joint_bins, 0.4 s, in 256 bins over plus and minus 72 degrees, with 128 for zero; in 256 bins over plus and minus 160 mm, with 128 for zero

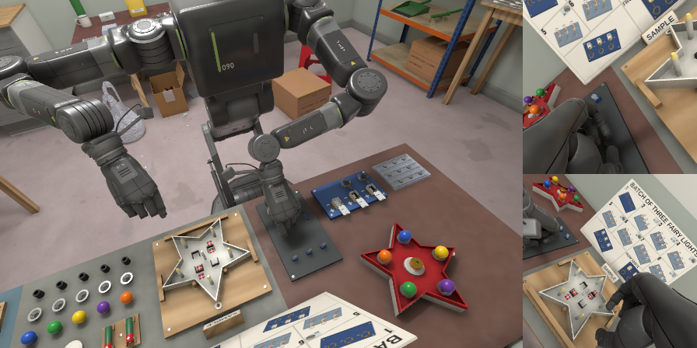R joints 78 88 -77 127 75 -54 23, 398 -329 952, 0 0 -100, 94 34 0, 17, tips 15 24 124, 15 69 125, 7 43 74, -10 40 66, -21 39 60. L joints 71 8 -95 93 30 -83 92, 465 -68 794, 0 0 -100, -100 0 0, 7, tips 18 -31 106, 18 -62 108, 6 -44 70, -10 -40 61, -21 -39 56. Torso joints 280. Base. Camera 817 -205 1420, -65 20 -74, 37 93 -8

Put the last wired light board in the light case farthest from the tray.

128 128 128 128 128 128 128 44 128 128 128 128 128 128 128 128 128 128 128 128 128 128 128 131 129 128 134 131 123 130 9 127 129 129 128 128 128 128 128 128 127 127 128 128 127 128 129 128 128 128
